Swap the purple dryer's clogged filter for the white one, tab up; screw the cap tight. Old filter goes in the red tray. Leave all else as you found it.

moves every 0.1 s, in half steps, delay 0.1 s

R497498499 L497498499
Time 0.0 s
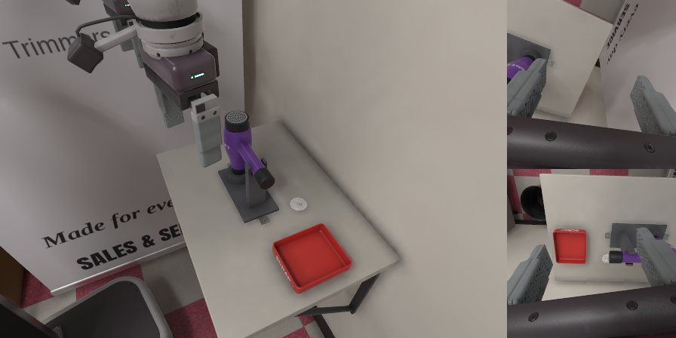C545 R478563333500600501440500580094e433455315 L434570414500600500441500581094e388463396

B505500500
B516499500
B530497500
B541496500
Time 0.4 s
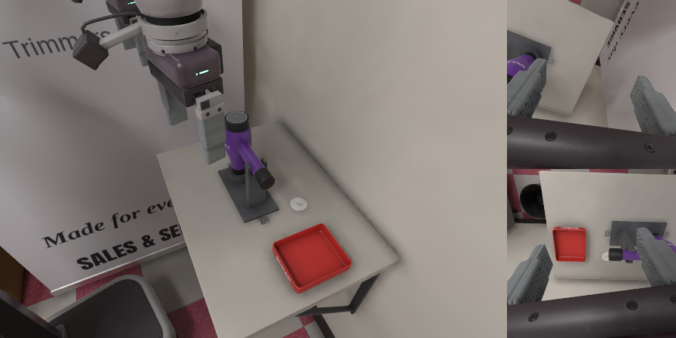C545 R480563334501600501440500580094e435455317 L437569416501600501441500581094e391463398

B546496500
B544496500
B536496500
R487494494 L487494494 B523498500
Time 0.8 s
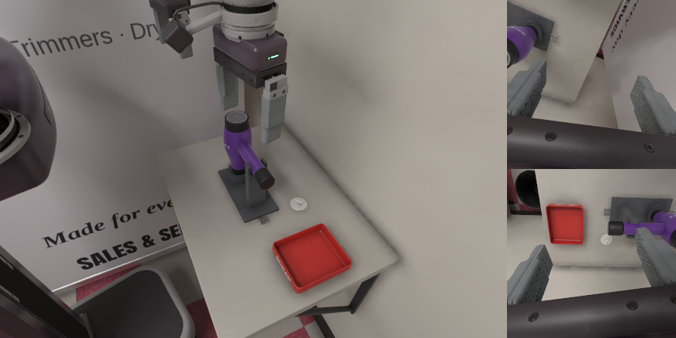C545 R500564346499600500440500580094e452455327 L456571428500600500441500580094e407463408

hold
hold
hold
hold
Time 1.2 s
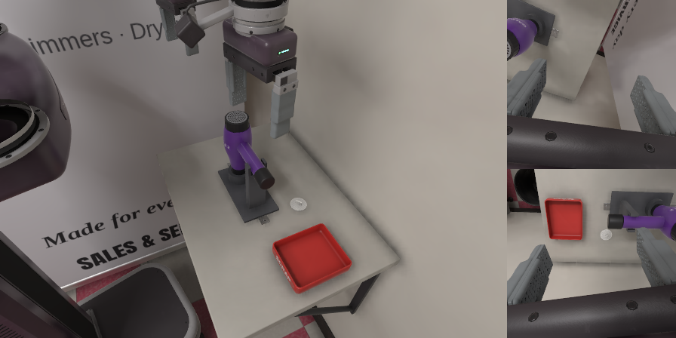C545 R500563346500600501440500580094e455454329 L457570428501600501441500581094e411462411

hold
hold
hold
hold
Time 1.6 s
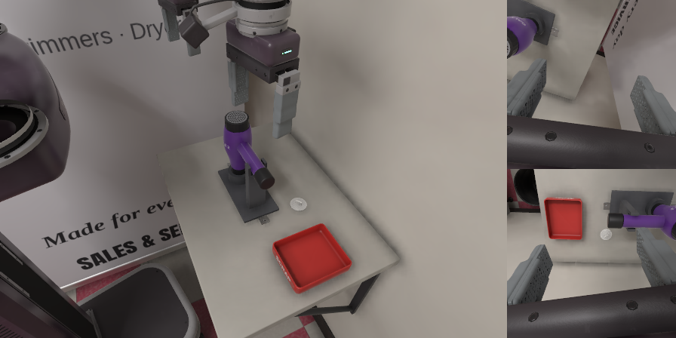C545 R502564348500600500440500580094e457455330 L459570429500600500441500580094e412463411

hold
hold
R506510504500482500486 L501502497500516500500
R517526511498462501471 L507504495498538501500
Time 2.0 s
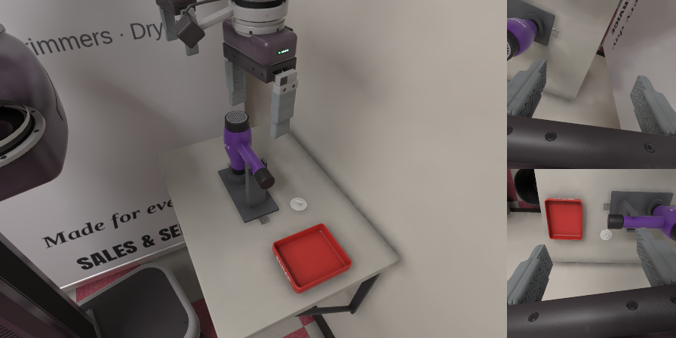C545 R501564347500600501438500579092e456455330 L458570428500600500442500582094e412463411

R532548518498436501500 L513508489498566501500
R543566524500410500486 L519512482500590500500
R549580528502398499500 L526516473500600500500
R552584530502396499489 L530520467499604498500
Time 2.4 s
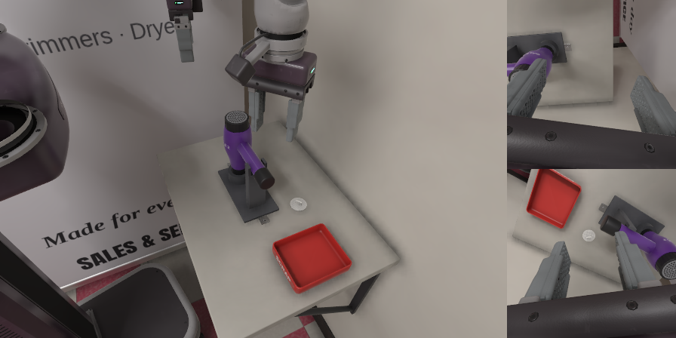C545 R509576352499600500406499534051e466463334 L462573425500600500495500600094e415465410

R549576527501402497500 L534524466499604498500
R541564523501412497500 L537526462499604498500
R527540515501438497500 L539526462499604498500
R512518508501468497500 L539526462499604498500
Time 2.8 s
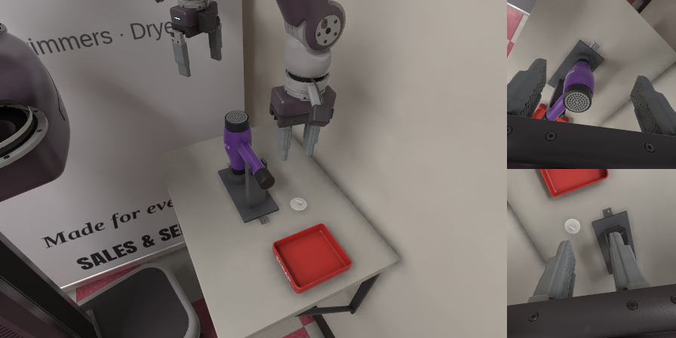C545 R519592357499600499406499466040e480478341 L470578417500600500569500573094e421470407

R503506503501486497500 L537526462499604498500
L537526462499602498500
L540528464499602498500
L540530465499604498500
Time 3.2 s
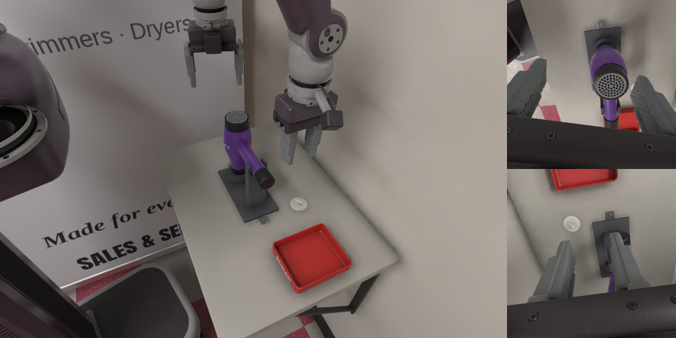C545 R521594358500600500410500456040e481481341 L479585409499600500600501501094e429478402

L537528467499604498500
L531526469499604498500
L521524477497604499500
L514522486497598499500
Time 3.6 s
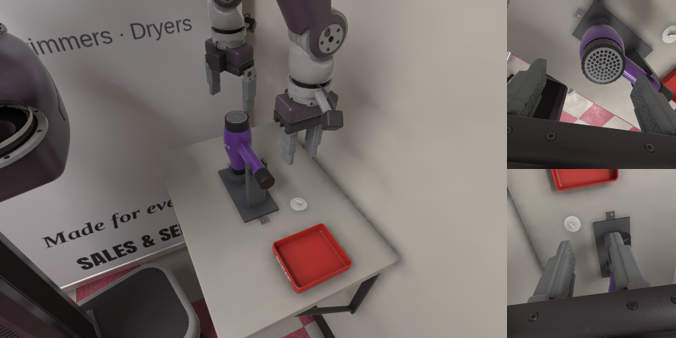C545 R521594358500600500410500456040e481481341 L488591401499600501570501429094e435487398

L506516493499572496500
L499510498499546496500
L498504501499524498500
hold
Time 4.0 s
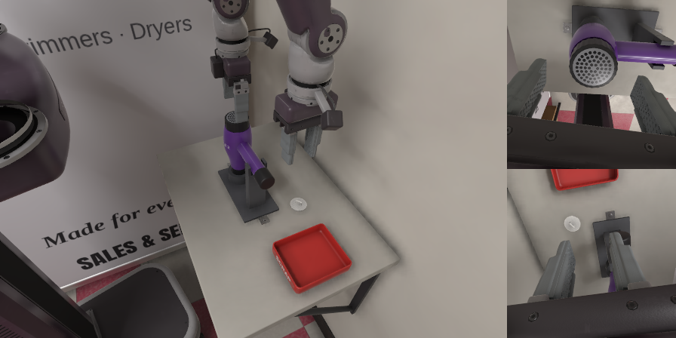C545 R521594358500600500410500456040e481481341 L489595400500600500528500404094e437491397

hold
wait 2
R494496502 L494496502
hold
hold
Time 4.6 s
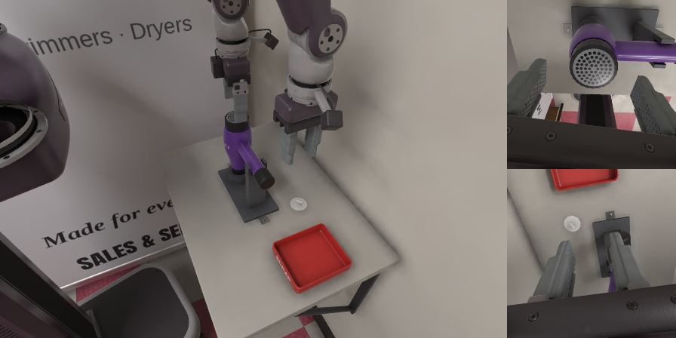C545 R521594358500600500410500456040e481481341 L489595400500600500527500404094e437491397

R496496500
hold
hold
L497508499500500500494
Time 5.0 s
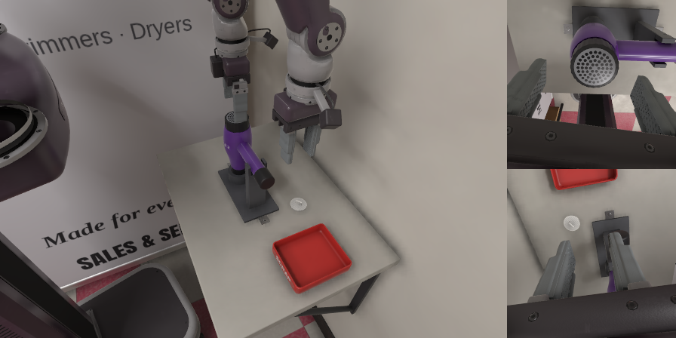C545 R520593358500600500410500456040e481480341 L489595400500600500527500404094e437491397

L497520499500500500488
L499534498
L501542497500502500494
L501536497
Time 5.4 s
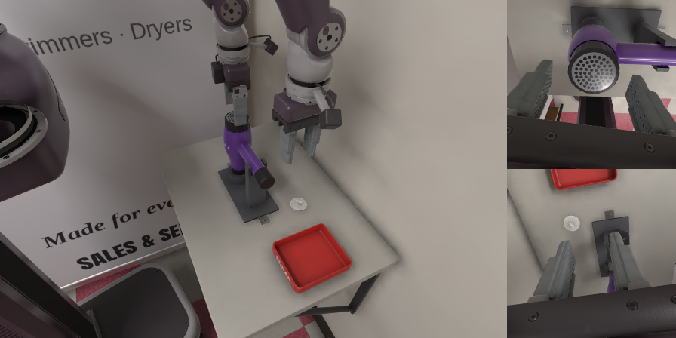C545 R520593358500600500410500456040e481480341 L489599400500600500527500404082e438494397

L499524498499500498460
L497512499499500498460
L496504500500500500490
L496504500500500500490
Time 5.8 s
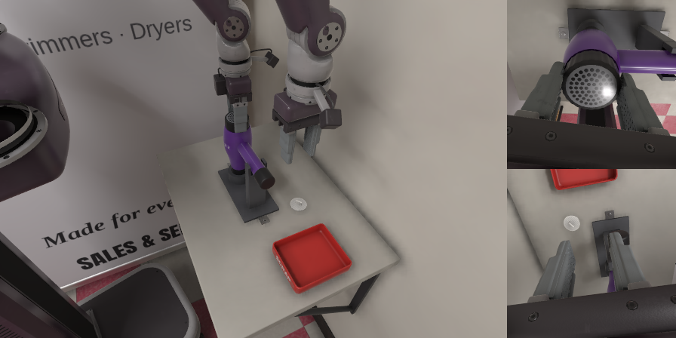C545 R520593358500600500410500456040e481480341 L490605399500600500526500403058e440499397

L496504500500494500490
L496504500500470500500
R498498501 L496504500500438500500
L496504500500408500500
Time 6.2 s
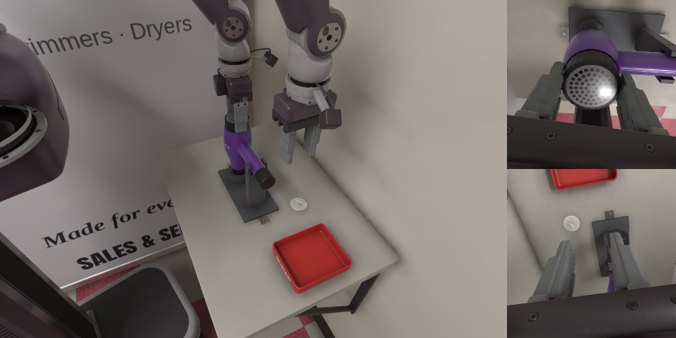C545 R520593358500600500410500456040e481480341 L490605399500600500535500406058e440499397

L498504501500390500500
L498504501500384500500
L496504500500384500500
L496504500500384500500
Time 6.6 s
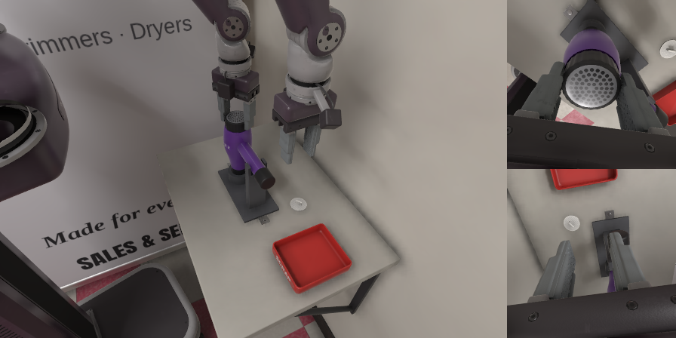C545 R520593358500600500410500456040e481480342 L490605399500600500590500457058e440499397

L496504500501384502500
L497504499501384502500
L496504500501382502500
L496504500500384500500
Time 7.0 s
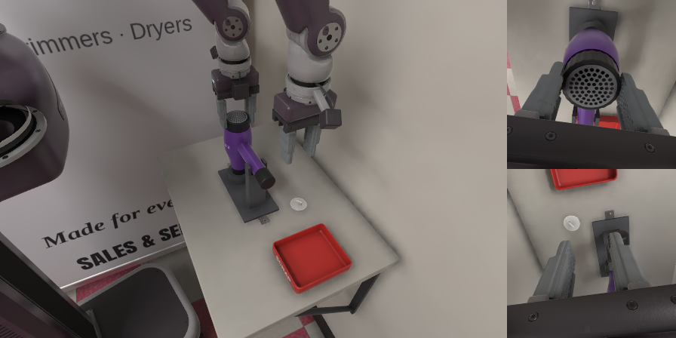C545 R520593358500600500410500456040e481480342 L490605400500600500590500543058e439499397

L496504500500384500500
L497504499501384502500
L497504499501384502500
L496504500500384500500
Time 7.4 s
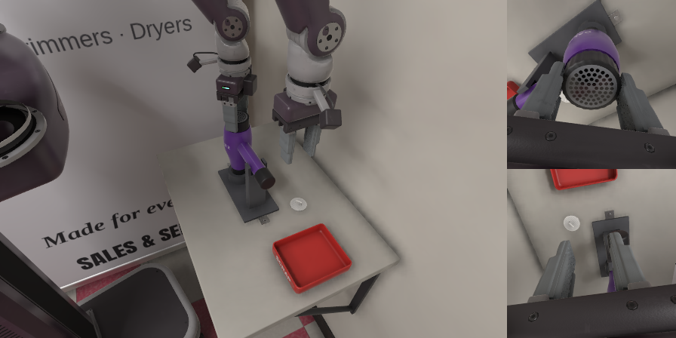C545 R520593358500600500410500456040e481480342 L490605399500600500524500597058e439499397

L496504500500384500500
L496504500500384500500
L496504501500384500500
L496504501500384500500
